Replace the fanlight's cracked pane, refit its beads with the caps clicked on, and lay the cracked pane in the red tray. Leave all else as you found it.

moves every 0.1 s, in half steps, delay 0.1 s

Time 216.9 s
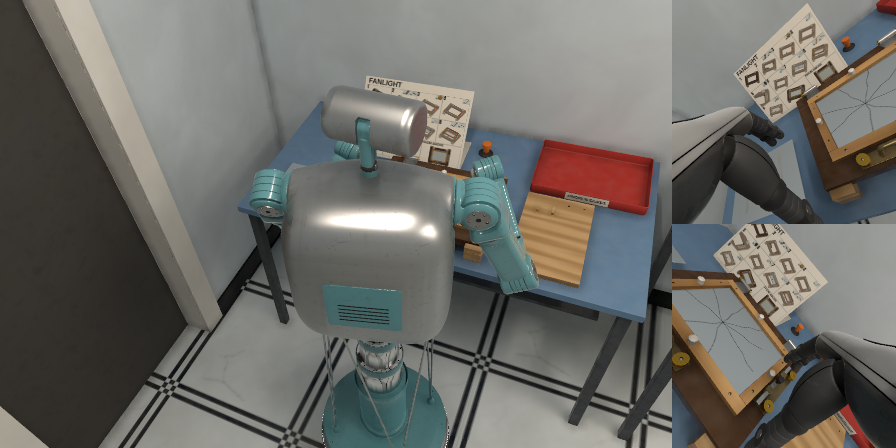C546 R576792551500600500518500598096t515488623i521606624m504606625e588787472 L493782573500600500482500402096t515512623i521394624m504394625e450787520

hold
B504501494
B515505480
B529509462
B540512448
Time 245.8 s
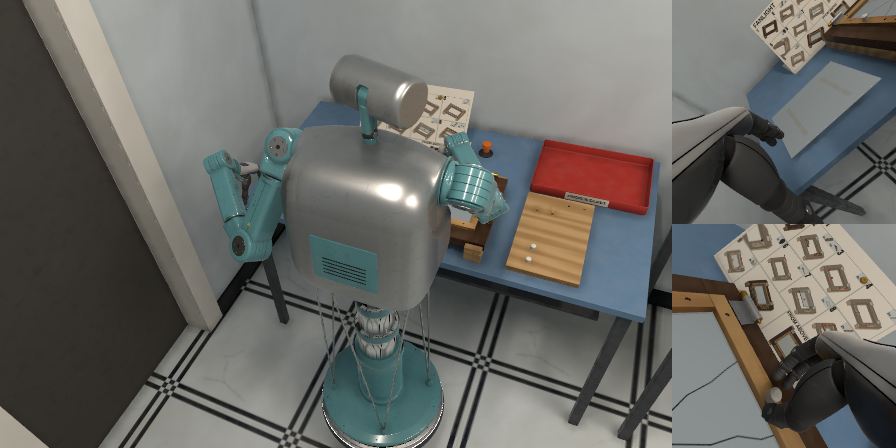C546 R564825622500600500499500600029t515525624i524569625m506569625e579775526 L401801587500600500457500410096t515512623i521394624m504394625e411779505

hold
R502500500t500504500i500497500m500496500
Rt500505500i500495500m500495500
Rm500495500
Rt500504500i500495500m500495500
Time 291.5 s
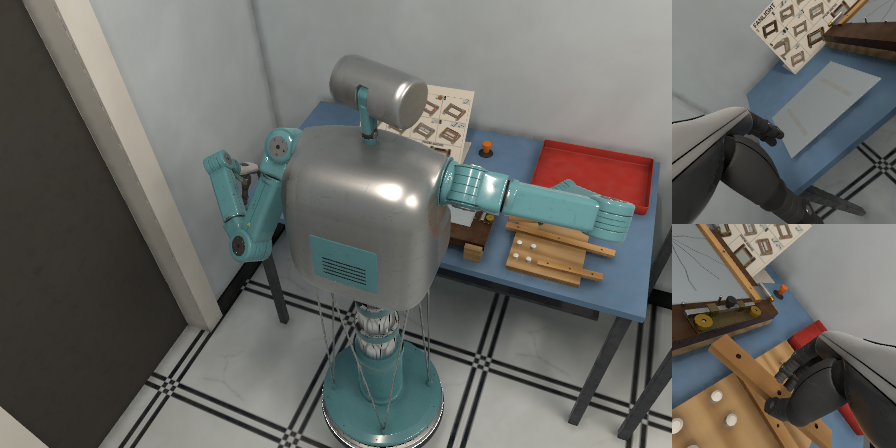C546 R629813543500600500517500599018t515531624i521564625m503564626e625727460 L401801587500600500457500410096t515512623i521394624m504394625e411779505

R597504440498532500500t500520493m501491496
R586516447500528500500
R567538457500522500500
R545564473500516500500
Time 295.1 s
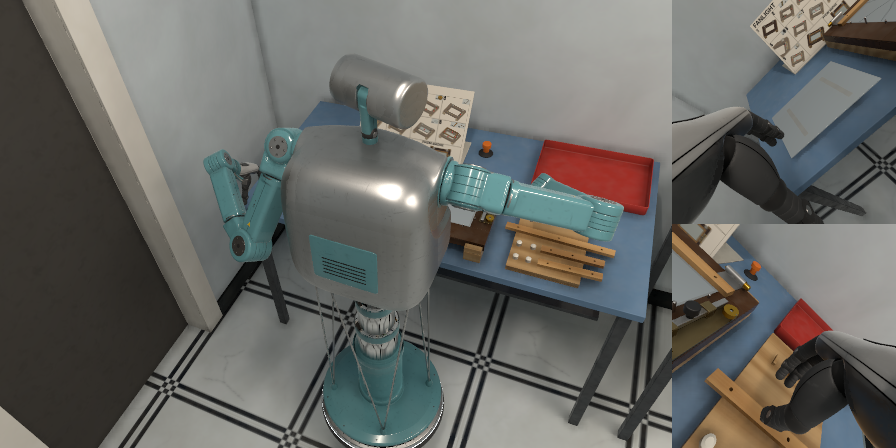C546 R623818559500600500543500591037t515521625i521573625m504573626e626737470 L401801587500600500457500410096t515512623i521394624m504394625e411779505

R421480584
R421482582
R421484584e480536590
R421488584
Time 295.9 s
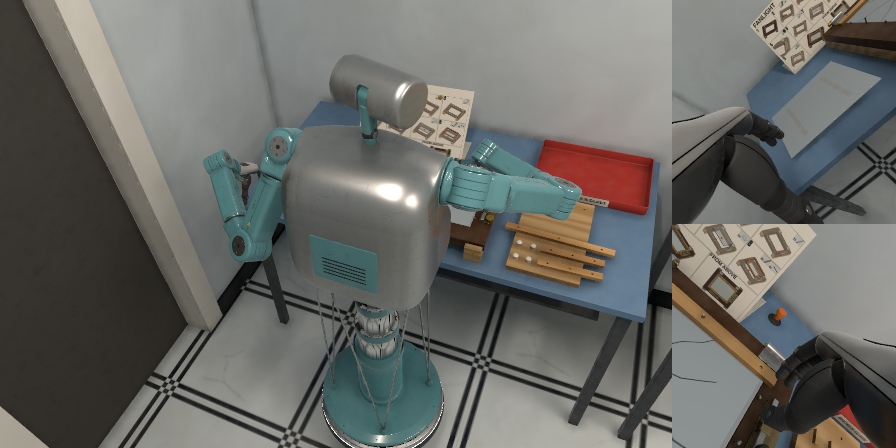C546 R590812594500600500542500591037t515521625i521573625m504573626e617754505 L401801587500600500457500410096t515512623i521394624m504394625e411779505

R421496584e440510592
R421496584e432506589
R421500582
R430518571
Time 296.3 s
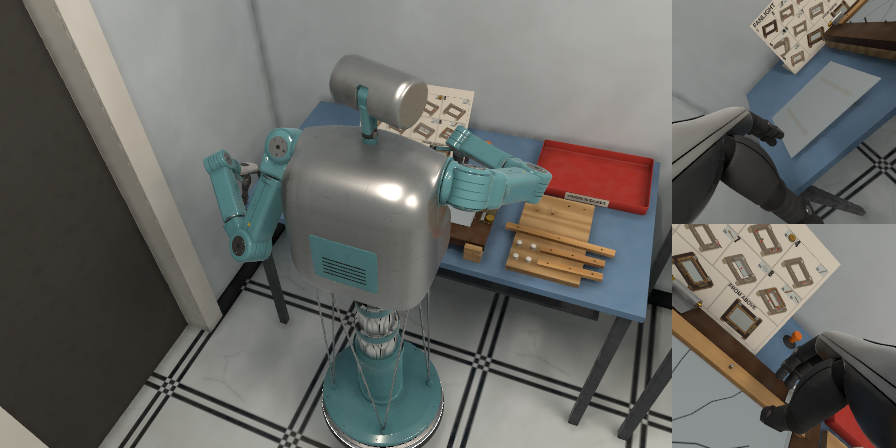C546 R573812612500600500542501591037t515521625i521573625m504573626e604757525 L401801587500600500457500410096t515512623i521394624m504394625e411780505

R444544556
R469564531
R491572511
R502560500
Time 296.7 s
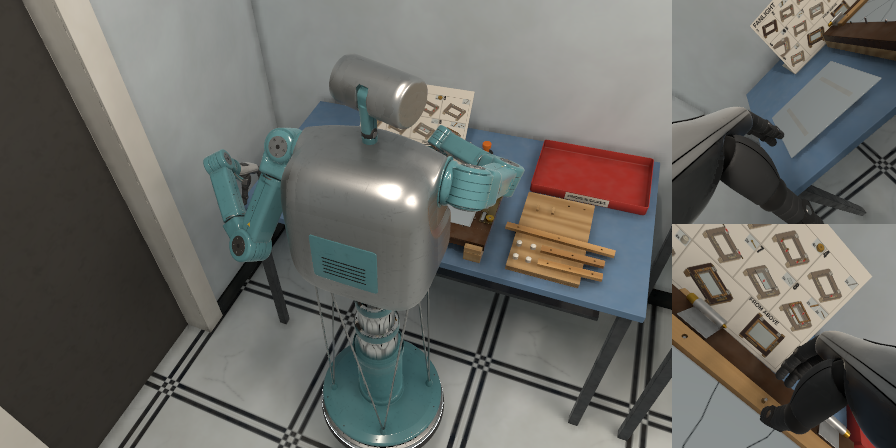C546 R563821622500600499543501591037t515521625i521573625m504573626e589760536 L401801587500600500457500410096t515512623i521394624m504394625e411779505

R502542498
R500520498
R500508498
hold
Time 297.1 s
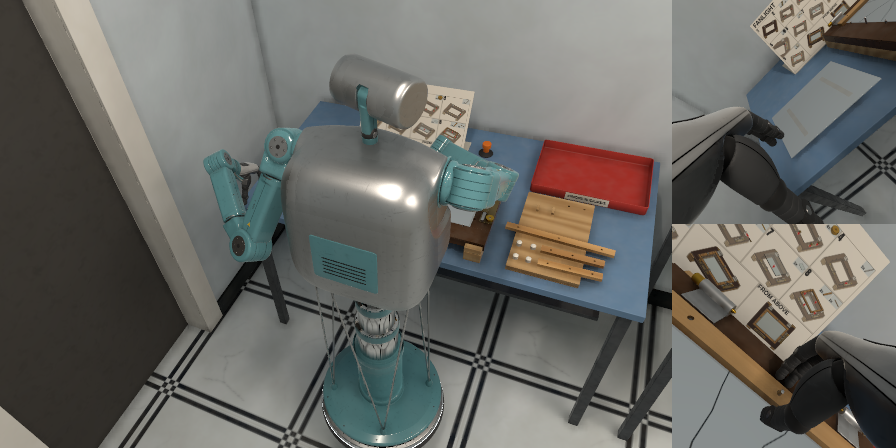C546 R564829621500600500542500591037t515521625i521573625m504573626e586763535 L401801587500600500457500410096t515512623i521394624m504394625e411779505

Rt500505500i500498500m500497500
Rt500507500i500495500m500495500
Rm500494500
Rt500506500i500495500m500494500
Rt500505500i500495500m500494500
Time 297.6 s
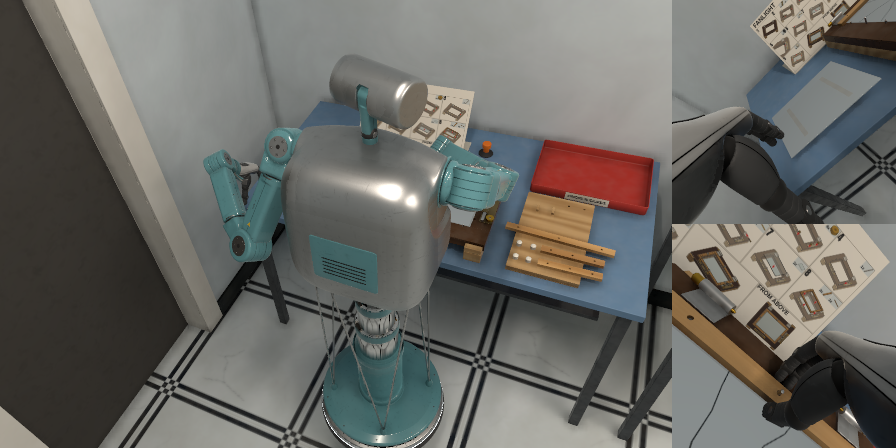C546 R564829621500600500542500591027t515527625i521569625m504569626e586763535 L401801587500600500457500410096t515512623i521394624m504394625e411779505

Rt500505500i500495500m500494500
Rt500499499i500495500m500499499
Rt501506498i500498499m500498498
Rt501514496i500494498m500496498
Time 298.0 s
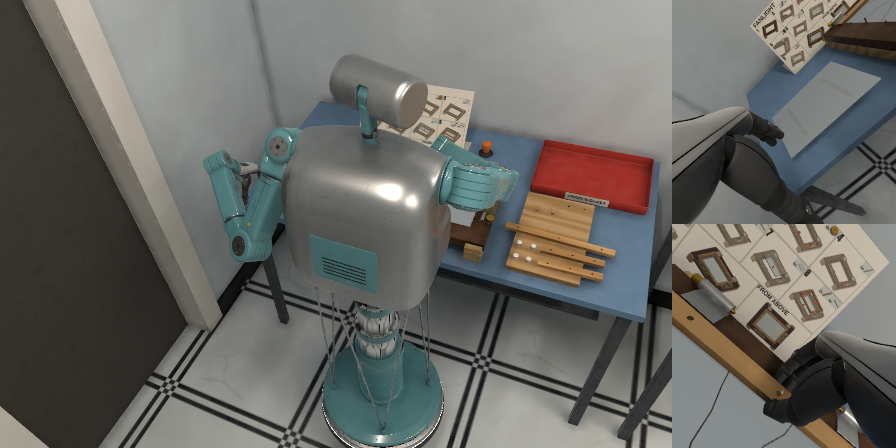C546 R564828621500600500542500591021t515528625i521565626m504565626e586763535 L401801587500600500457500410096t515512623i521394624m504394625e411779505

Rt502522493i499490496m500493498
Rt502522493i499488496m500492498
hold
Rm501492497
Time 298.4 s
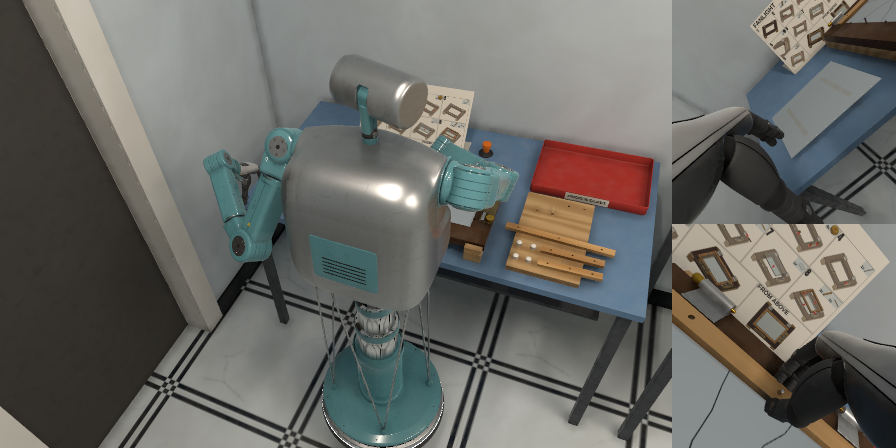C546 R564829621500600500542500591018t515531624i521564625m504564625e586763535 L401801587500600500457500410096t515512623i521394624m504394625e411779505

hold
R500496500
R500488500
R500478500
R500470500e514484505
R502452498
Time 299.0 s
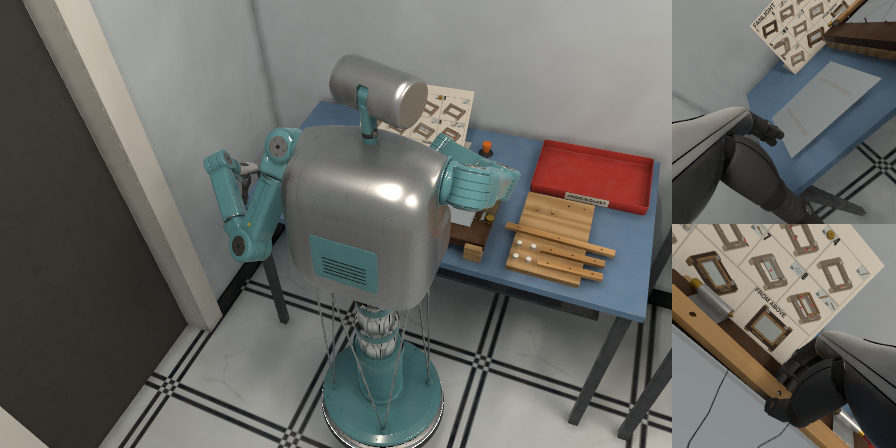C546 R564825621500600500542500591018t515531624i521564625m504564625e587762535 L401801587500600500457500410096t515512623i521394624m504394625e411779505

R508424497
R528422481
R561448460
R586480443e577486440
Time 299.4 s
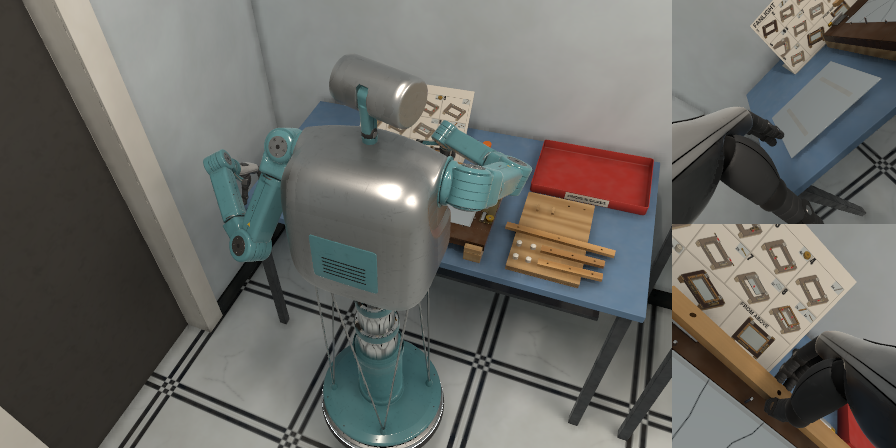C546 R568812619500600501542500591018t515531624i521564625m504564625e593758534 L401801587500600500457500410096t515512623i521394624m504394625e411779505

R595496434e576486428
R595502434e570486423
R595504434e563484420
R595504436
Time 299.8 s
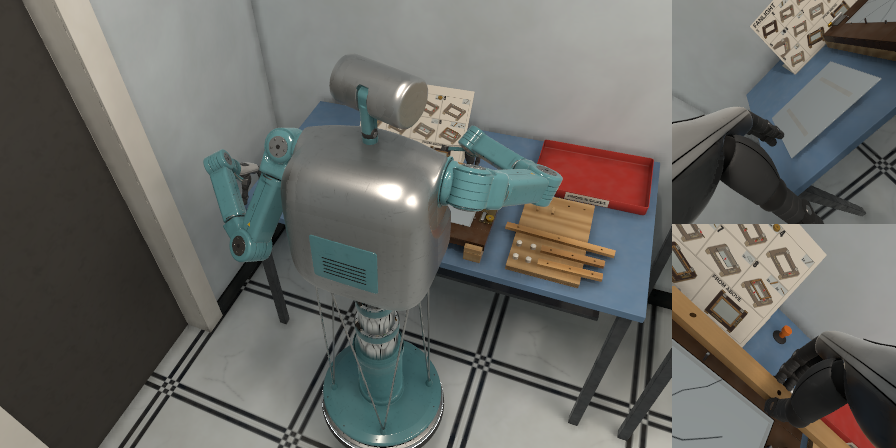C546 R587811605500600500542500591018t515531624i521564625m504564625e609755520 L401801587500600500457500410096t515512623i521394624m504394625e411779505

R597504434
R595506434
R595504434
R595504434
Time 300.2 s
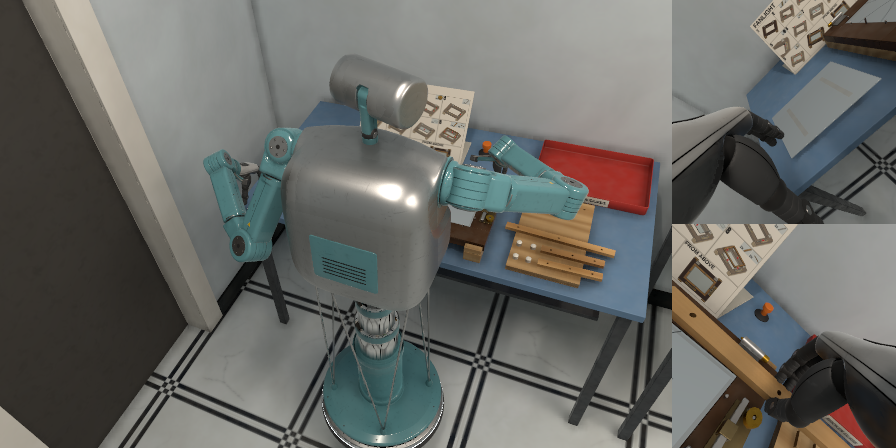C546 R607812592500600500542500591018t515531624i521564625m504564625e619751503 L401801587500600500457500410096t515512623i521394624m504394625e411779505

R597504436e527462430
R597504436
R597502434
R595504434
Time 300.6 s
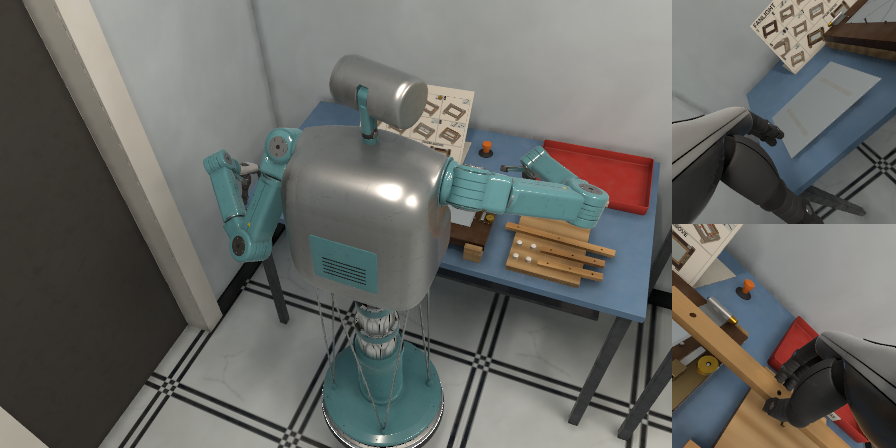C546 R627813578500600500542500591018t515531624i521564625m504564625e625744488 L401801587500600500457500410096t515512623i521394624m504394625e411779505

R595504434
R591516437
R582536444
R559564460
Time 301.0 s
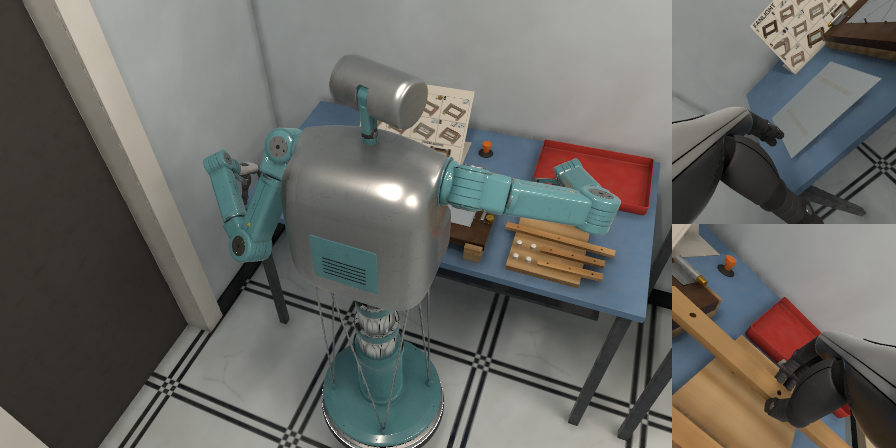C546 R646815565500600500542500591018t515531624i521564625m504564625e626738477 L401801587500600500457500410096t515512623i521394624m504394625e411779505

R528592481
R507600495
R500584500e486540535
R500562500e489528529
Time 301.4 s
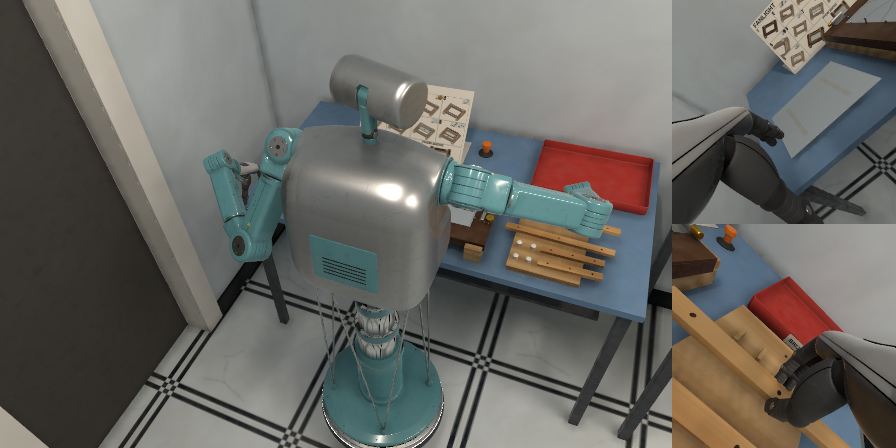C546 R652833561499600500542500591018t515531624i521564625m504564625e625744480 L401801587500600500457500410096t515512623i521394624m504394625e411779505

R500540502500500498500
R498524500t501510497i500494498m500496498
R500510500t500499500i500499500m500499500
Ri500501500m500501500
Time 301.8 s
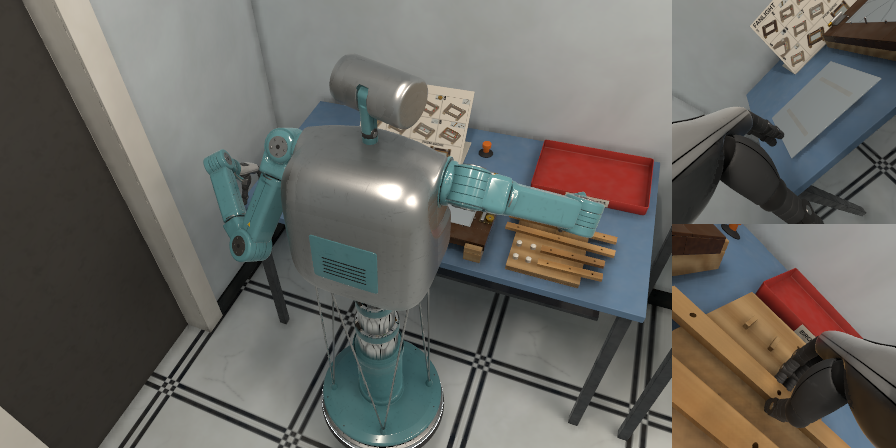C546 R652841561500600500542500591019t515530624i521564625m504565625e623749484 L401801587500600500457500410096t515512623i521394624m504394625e411779505

Rt500499500i500502500m500502500
Rt500499500i500503500m500503500
Rt500498500i500503500m500503500
Rt500492500i500507500m500506500
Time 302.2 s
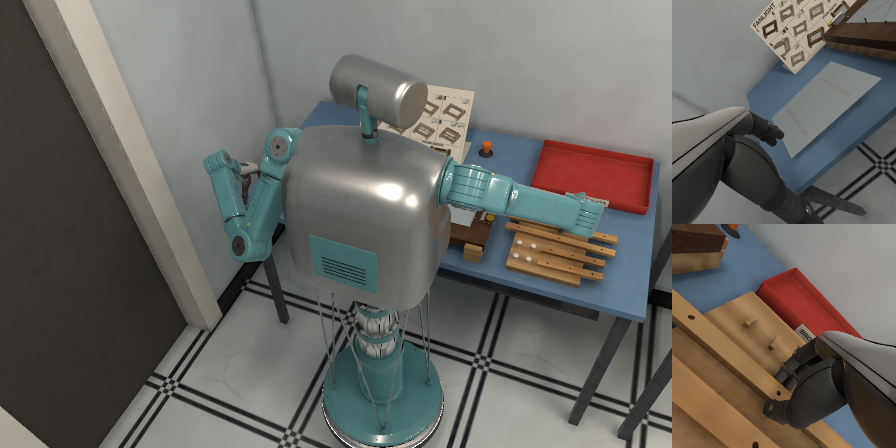C546 R652841561500600500542500591024t515528624i521567625m504567626e623749484 L401801587500600500457500410096t515512623i521394624m504394625e411779505

Rt500493500i500505500
hold
hold
hold
hold
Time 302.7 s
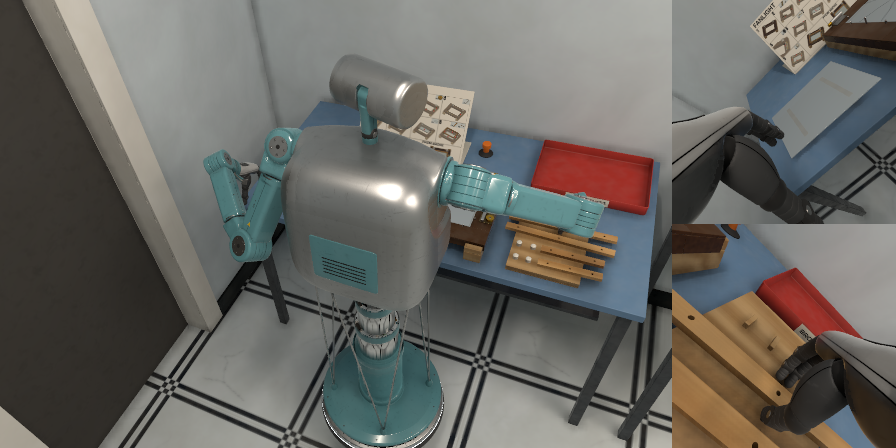C546 R652841561500600500542500591036t515521624i521572625m504573626e623749484 L401801587500600500457500410096t515512623i521394624m504394625e411779505

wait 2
R500488500
R500474500
R500454500500506500500
R500438500500512500500
R502418496500520500500
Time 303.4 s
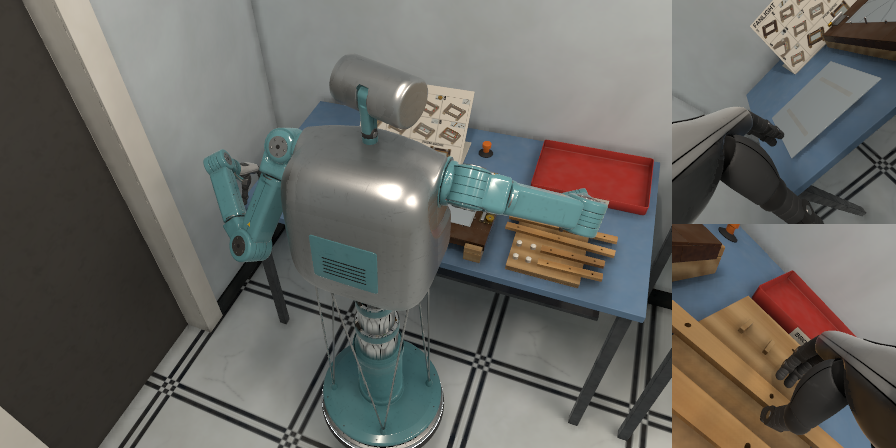C546 R652836561500600500544500590036t515521624i521573625m504573626e624747482 L401801587500600500457500410096t515512623i521394624m504394625e411779505

R509408489500524500500t500498500i500502500m500502500
R527420469500528500500t500494500i500506500m500506500
R548444449500530502500
R561472432500528502500
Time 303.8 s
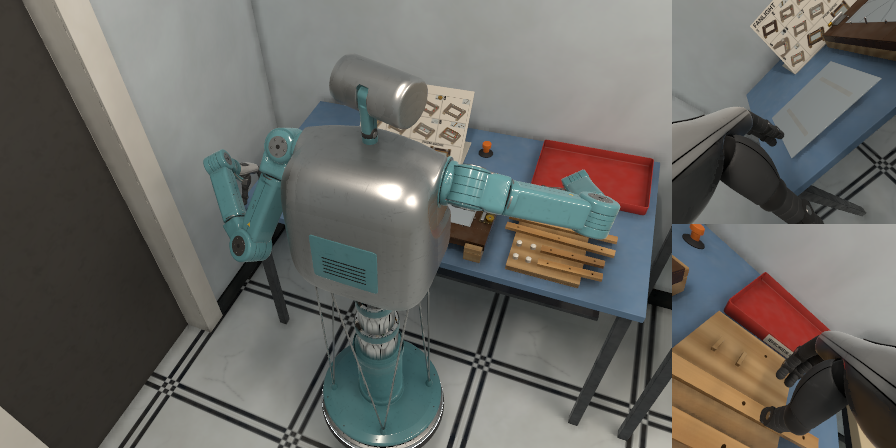C546 R655818558501600500558499582041t515519624i521575625m504575626e626739474 L401801587500600500457500410096t515512623i521394624m504394625e411779505

R568492423500526500500
R571500419500524500500
R573500419500524500500
R573500419500526500500
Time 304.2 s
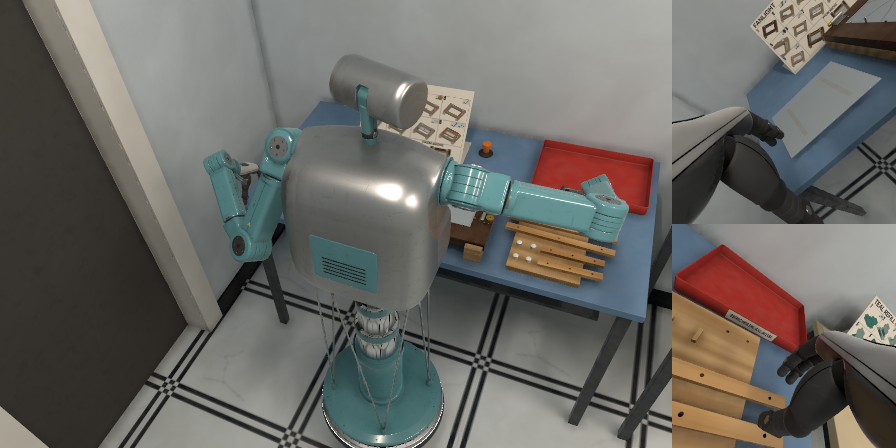C546 R668815542500600500573500569048t515515624i521578625m504578626e626733466 L401801587500600500457500410096t515512623i521394624m504394625e411779505

R571502419500526500500
R571500421500524500500
R568500425498522500500
R554500441498518500500
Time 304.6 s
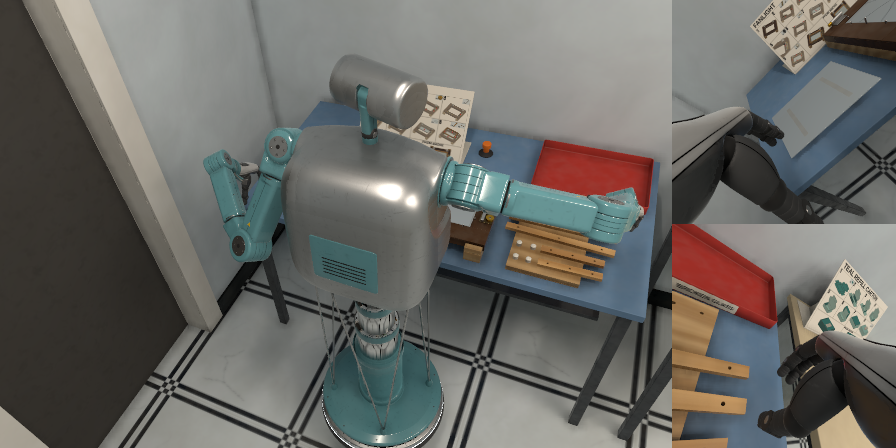C546 R683815526500600500584500555048t515515624i521578625m504579626e626730462 L401801587500600500457500410096t515512623i521394624m504394625e411779505

R536500460500512500500
R518500480500506500500
hold
hold
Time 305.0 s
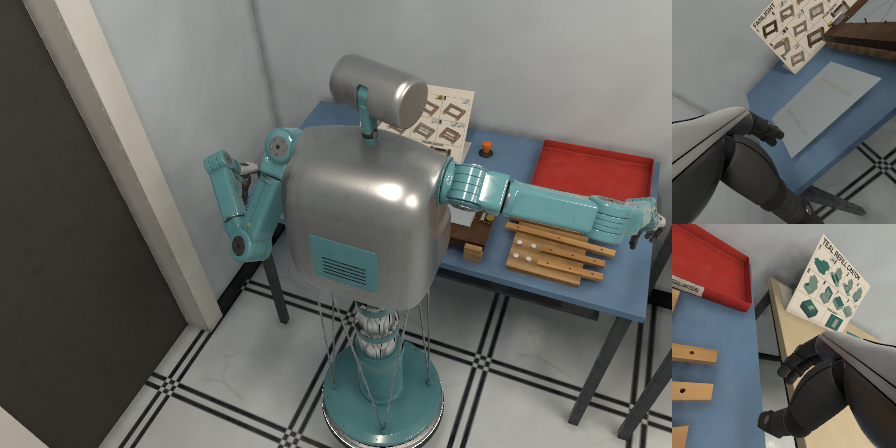C546 R692815516500600500589500547048t515515624i521578625m504579626e625730462 L401801587500600500457500410096t515512623i521394624m504394625e411779505

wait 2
R500500500
Rt500497501i501504501m500502500
Rt500489501i501512502m500509501
Rt500481500i502521500m501518501
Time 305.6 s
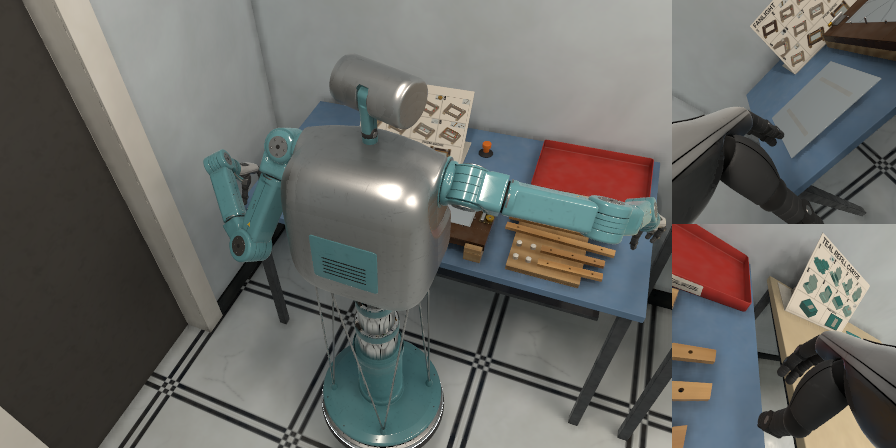C546 R692815516500600500589500546050t515514625i521579625m504579626e625730462 L401801587500600500457500410096t515512623i521394624m504394625e411779505

Rt501479499i502521499m502523500
Rt501483497i502513498m502519498
Ri501507499
Rm501504499
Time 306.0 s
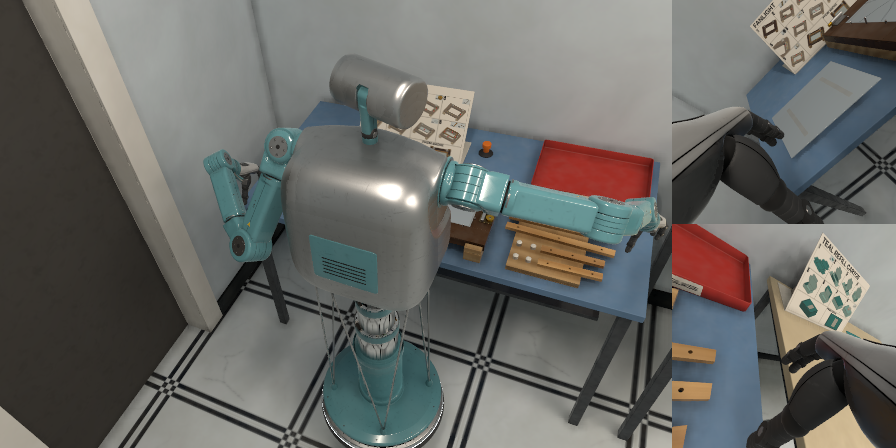C546 R692815516500600500589500546095t515492624i523603625m506602626e625730462 L401801587500600500457500410096t515512623i521394624m504394625e411779505

Rt500498500i500501500m500501500
hold
hold
hold
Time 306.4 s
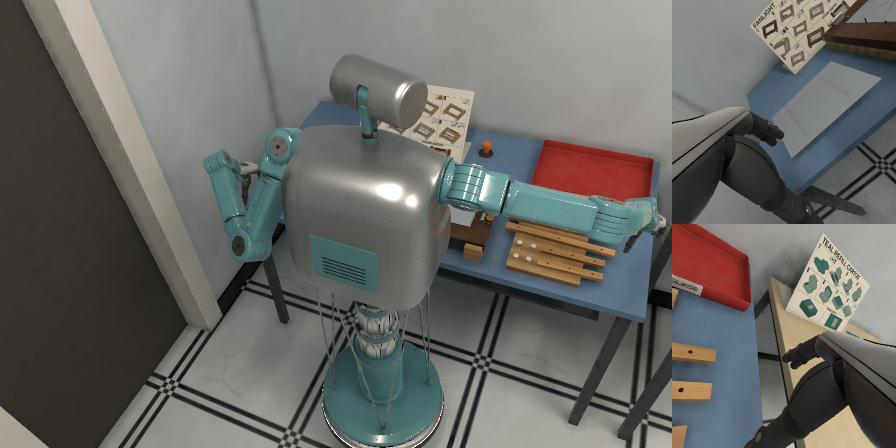C546 R692815516500600500589500546096t515487623i524605625m506606625e625730462 L401801587500600500457500410096t515512623i521394624m504394625e411779505

hold
B500500505
B501499515
B501498525
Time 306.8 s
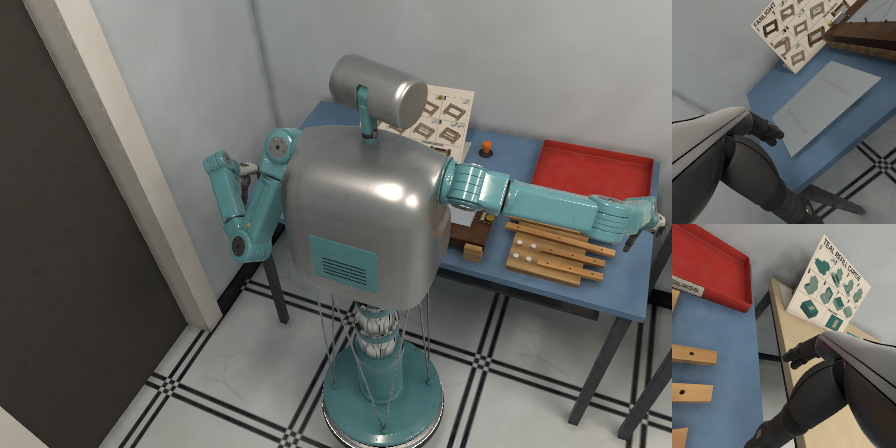C546 R692815518500600500588500547096t515488623i524605624m506606625e626730462 L400801586500600500458500409096t515512623i521394624m504394625e411779505

B501497535
B502497545
B503496553
B503496560
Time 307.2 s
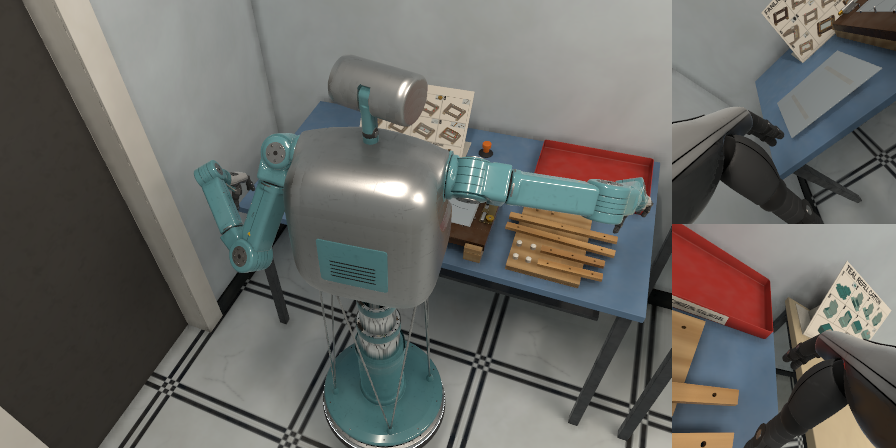C546 R690815541500600500582500557096t515488623i524605624m506606625e630730476 L392801574500600500469500405096t515512623i521394624m504394625e412779496

B503496567
B503495572
B503495576
B503495578
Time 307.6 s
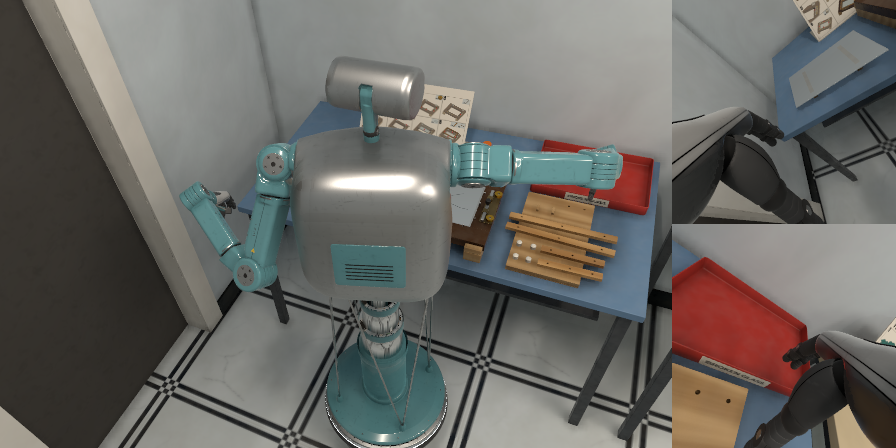C546 R679815581500600500568500573096t515488623i524605624m506606625e634730504 L381801552500600500489500401096t515512623i521394624m504394625e417779481

B503494579
B504494579
B504495577
B503495574
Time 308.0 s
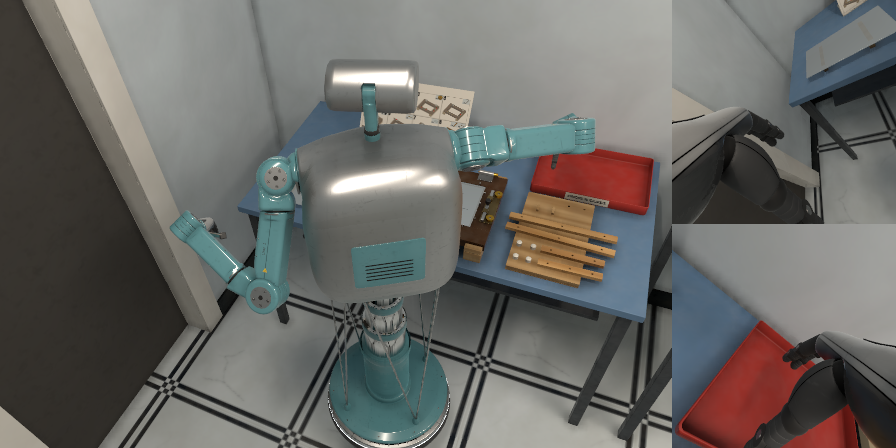C546 R657815623500600500549500587096t515488623i524605624m506606625e632730537 L375801523500600500513500401096t515512623i521394624m504394625e427779463

B503495569
B503496563
B502496556
B502497549
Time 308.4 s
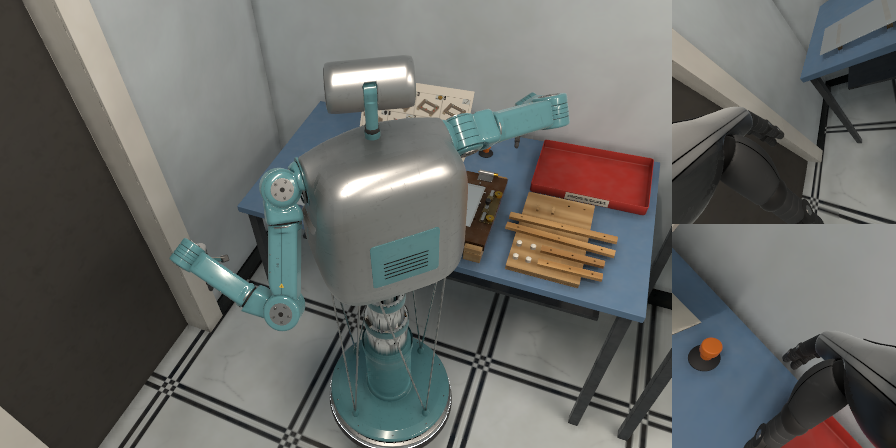C546 R631815654500600499530501595096t515488623i524605624m506606625e624730566 L375801499500600500533500406096t515512623i521394624m504394625e439779450

B502497540
B501498530
B501498520
B500499510
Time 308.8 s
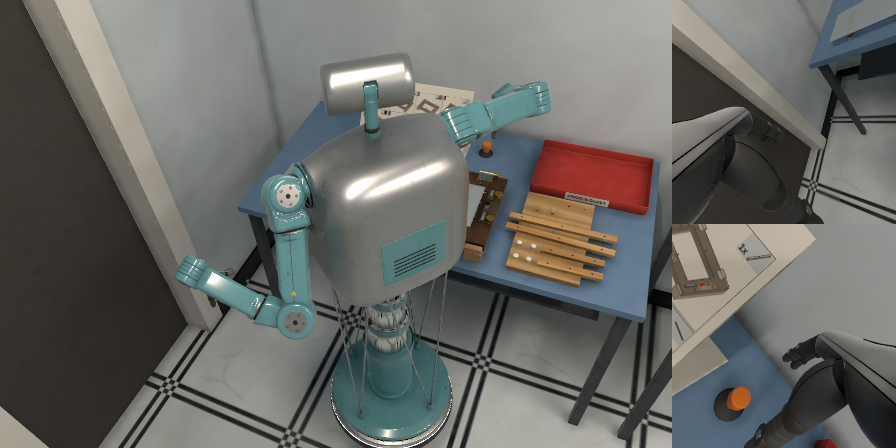C546 R614815668500600499519501598096t515488623i524605624m506606625e616730582 L377801486500600500543500410096t515512623i521394624m504394625e447779443

hold
hold
hold
hold
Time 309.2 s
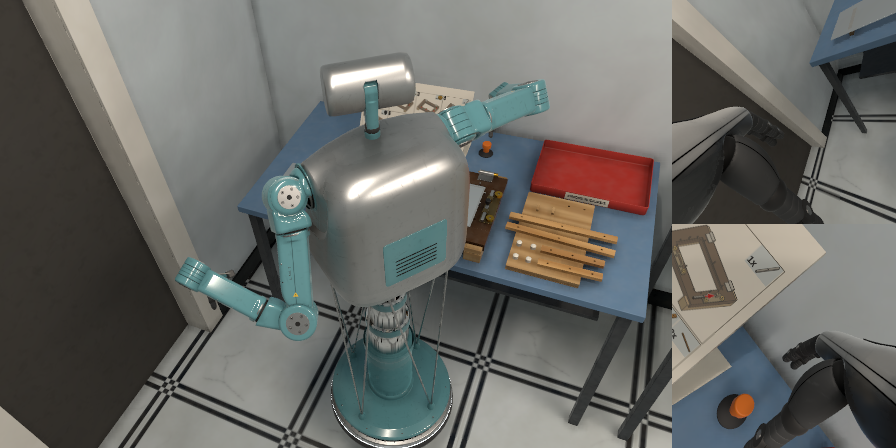C546 R613815669500600500518500598096t515488623i524605624m506606625e615730584 L378801484500600500544500410096t515512623i521394624m504394625e448779442

R498522502t500501500i500497501m500498500
R498548504t500506501i500491501m500493500
R495580506t500511501i500486501m500488500
R497596506t500515501i500488500m500488500
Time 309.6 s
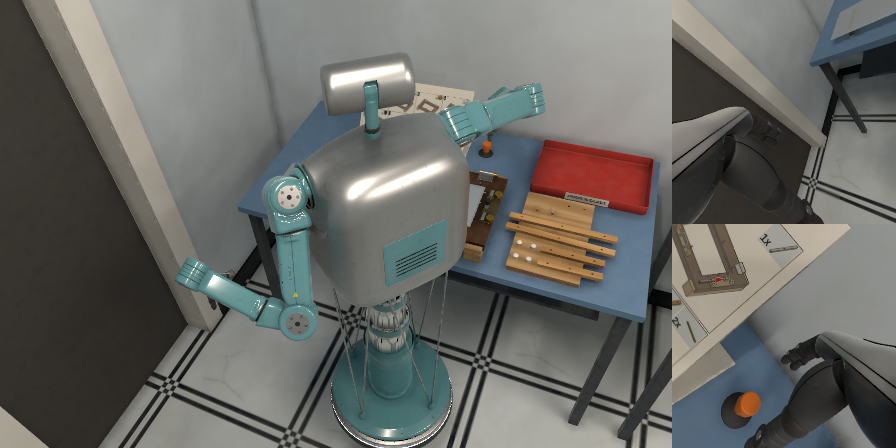C546 R613821670500600500518500598093t516492624i524599626m506602625e613733585 L378801484500600500544500410096t515512623i521394624m504394625e448779442

R498594502t499513500i500490499m500488500
R500578502t499512500i500489500m500488500
R500558500t500512500i500489500m500488500
R500540500t500506500i500495500m500494500
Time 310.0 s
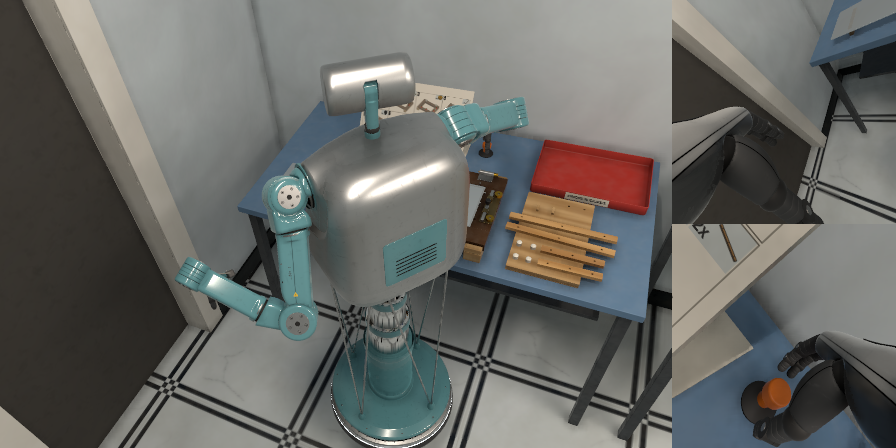C546 R612839670500600499518501598062t515508624i524584625m506586625e605747589 L378801484500600500544500410096t515512623i521394624m504394625e448779442

R502520502t500504500i500496500m500495500
Rt500499500i500499500m501500500
Rt500505500i500496500m500497500
Rt500501500i500498500
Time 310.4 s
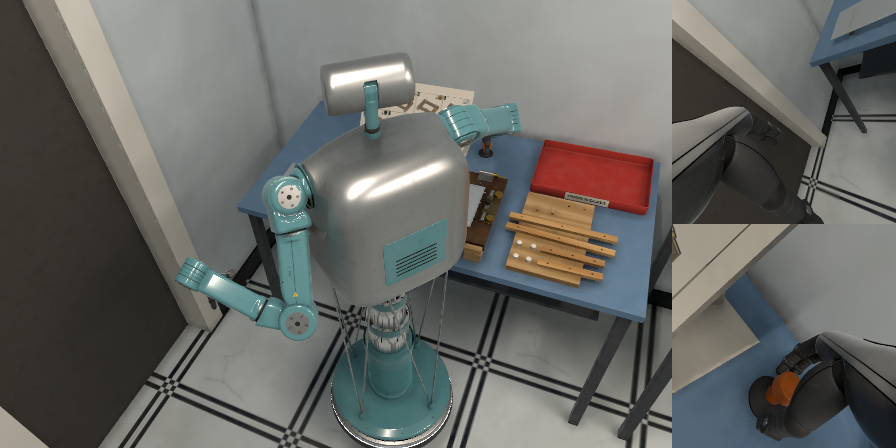C546 R612843670500600500518500598052t515513624i524579625m507581625e600752590 L378801484500600500544500410096t515512623i521394624m504394625e448779442

Rt500505500i500495500m500495500
Rt500504500i500495500m500495500
Ri500495500m500495500
Rt500504500i500495500m500495500
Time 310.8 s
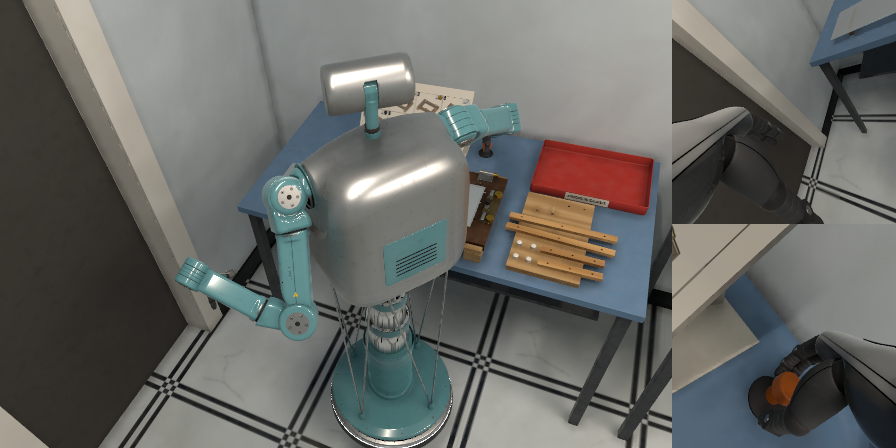C546 R612843671500600500518500598041t515518624i524573625m506575625e600752590 L378801484500600500544500410096t515512623i521394624m504394625e448779442

Rt500504500i500495500m500495500
Rt500504500i500495500m500495500
Rt500504500i500495500m500495500
Rt500505500i500495500m500495500
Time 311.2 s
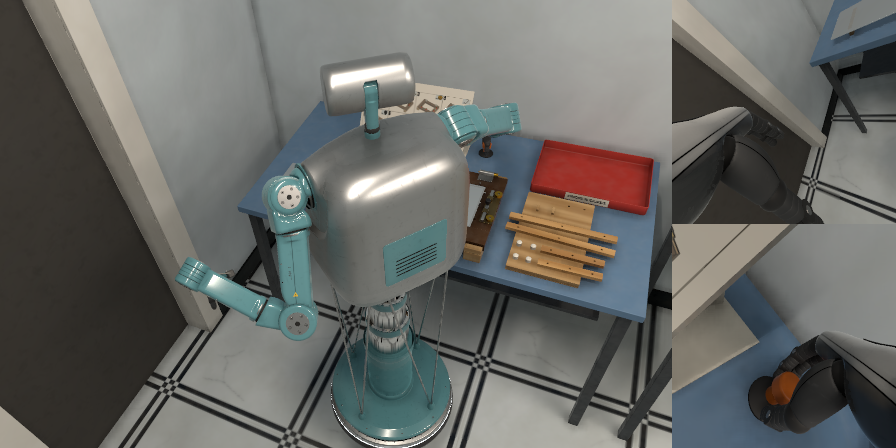C546 R612843671500600500518500598031t515522624i524567625m506569625e600752590 L378801484500600500544500410096t515512623i521394624m504394625e448779442

Rt500505500i500495500m500495500
Rt500505500i500495500m500495500
Rt500505500i500495500m500495500
Rt500505500i500495500m500495500
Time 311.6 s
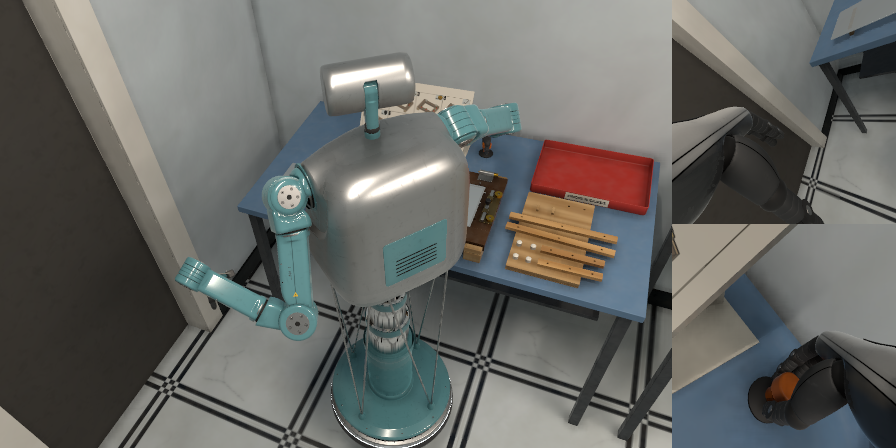C546 R612843671500600500518500598020t515527625i524561626m506563625e600752590 L378801484500600500544500410096t515512623i521394624m504394625e448779442

Rt499500500i500499500m500495500
Rt500505499i500496499m500498499
Rt501515495i499492497m500495497
Rt502521493i498490496m499493496
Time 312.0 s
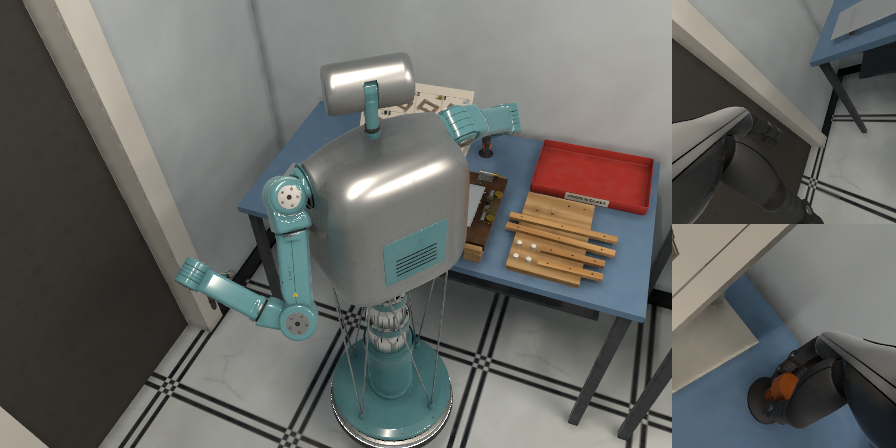C546 R612843671500600500518500598017t515528625i524560626m506560625e600752590 L378801484500600500544500410096t515512623i521394624m504394625e448779442

Rt502519494
Ri498490497m499492497
Rt502518495
Ri498489496m500491496
Rt502519494
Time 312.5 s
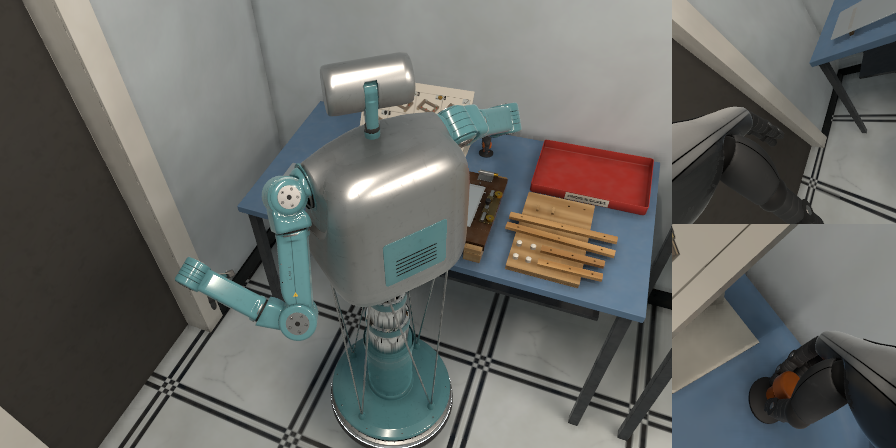C546 R612843671500600500518500598014t515531624i524559626m506560625e600752590 L378801484500600500544500410096t515512623i521394624m504394625e448779442

R500494500t502520494i497489496
R500482500t503521493m500490496
R500462500i498488496
R500440500500502500500
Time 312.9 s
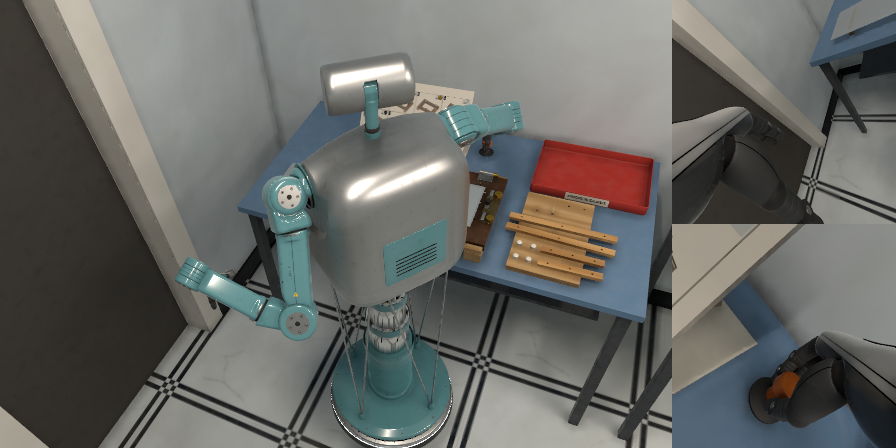C546 R612841671500600500518500598014t515531624i524559626m506560625e602750590 L378801484500600500544500410096t515512623i521394624m504394625e448779442

R500418500500504500500t503522492i498487495m500490495
R500400498500506500500t503523492m499489495
R494394485500506502500t503525491i496486495
R483400466498508502500m499488494
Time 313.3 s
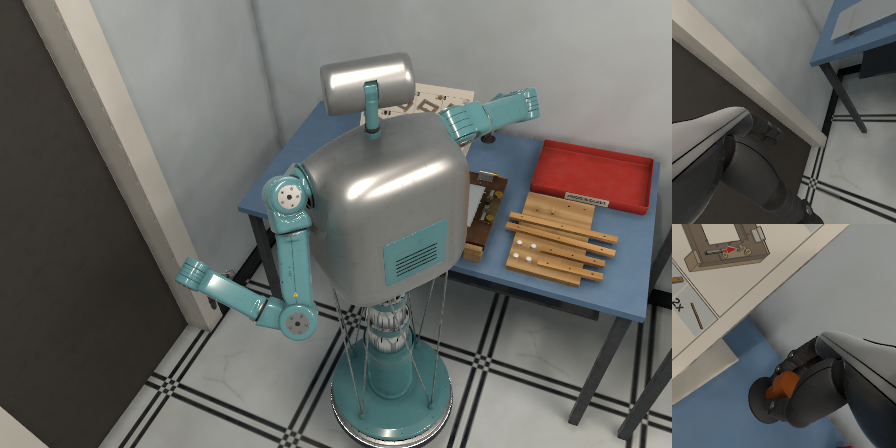C546 R612823670500600500522500598013t515531624i525558625m506560625e611738586 L378801484500600500544500410096t515512623i521394624m504394625e448779442

R470426441498508502500
R461460415498506500500
R454488399498506502500
R451500394498506502500
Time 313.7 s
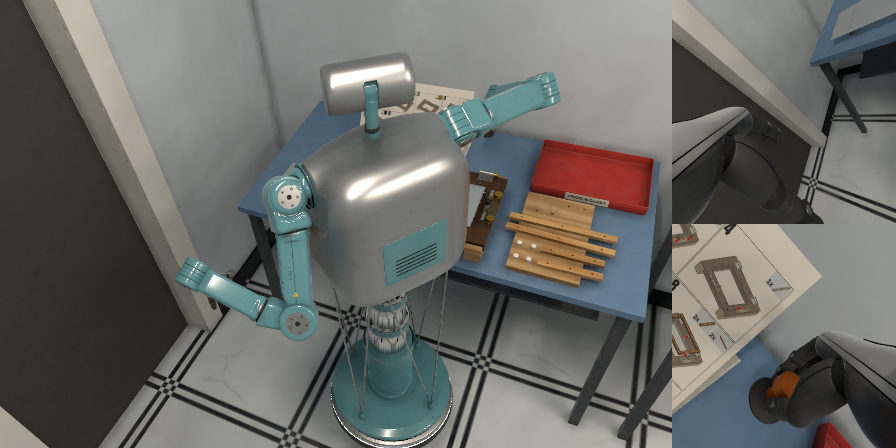C546 R606810657501600500526500596013t515531624i523559626m506560625e619721578 L378801484500600500544500410096t515512623i521394624m504394625e448779442

R449502396498506502500
R446502398498506502500e511476473
R438502405498508502500e506488485
R424502418498506502500e502502496
